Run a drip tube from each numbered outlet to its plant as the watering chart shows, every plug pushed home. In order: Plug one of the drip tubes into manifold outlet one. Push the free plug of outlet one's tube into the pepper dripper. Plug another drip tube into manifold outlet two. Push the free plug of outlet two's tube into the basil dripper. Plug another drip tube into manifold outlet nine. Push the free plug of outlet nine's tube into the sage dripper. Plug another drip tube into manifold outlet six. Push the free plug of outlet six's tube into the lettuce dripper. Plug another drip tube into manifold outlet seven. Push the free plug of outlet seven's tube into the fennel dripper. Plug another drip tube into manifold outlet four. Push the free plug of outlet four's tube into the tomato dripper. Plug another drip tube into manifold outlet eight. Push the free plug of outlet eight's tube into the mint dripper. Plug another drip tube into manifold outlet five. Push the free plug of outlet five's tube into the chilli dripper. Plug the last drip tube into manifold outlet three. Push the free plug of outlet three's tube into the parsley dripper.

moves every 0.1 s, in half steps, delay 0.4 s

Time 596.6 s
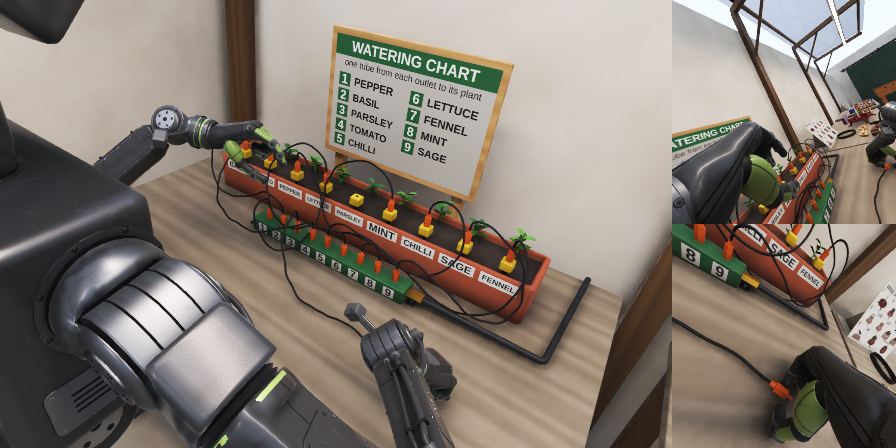C534 R548668370500600499582500557015t516518606i519554608m506543574r490540566l479539560e535607280 L477603447571565472433574500023t515480624i515427625m507457574r490460566l479461560e374631431

Rt501508498i501494497m500500497r500500497l501500497
Rt501506499i501494498m500500497r500500497l501501498
Ri501493498m500500497l501501498
Ri501492497m500500497r500500497l500500498
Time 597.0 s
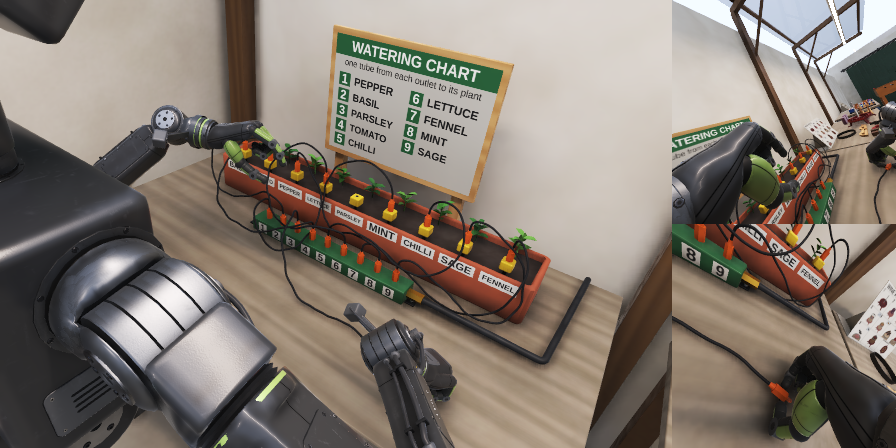C534 R548669369500600499582500557008t517524606i520551606m506543572r490540564l479539558e535607280 L477603447571565472433574500023t515480624i515427625m507457574r490460566l479461560e374631431

Rt500504498m500500497r500500497l500500498
Rm500500497l500500498
Rm500500497r500501497l500501498
hold
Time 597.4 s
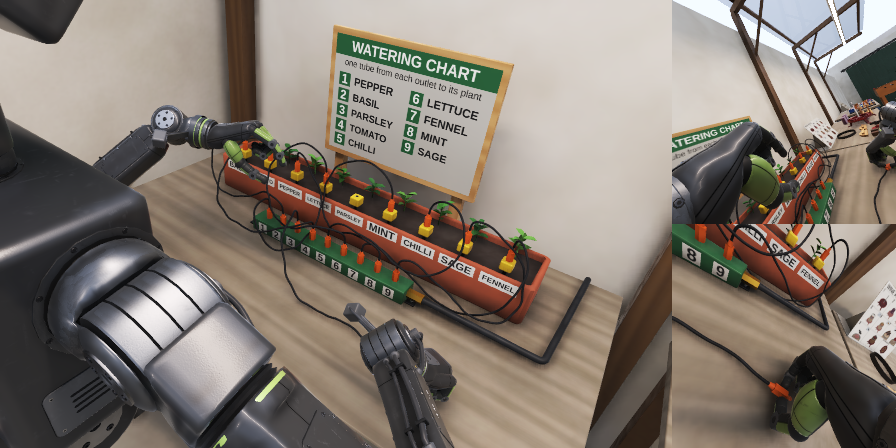C534 R548668369500600499582500557005t517527607i520551607m506543568r490540561l479540555e535607280 L477603447571564472433574500023t515480624i515427625m507457574r490460566l479461560e374631431

Rm500501498l500501498
hold
Rt501503497r500501499
hold
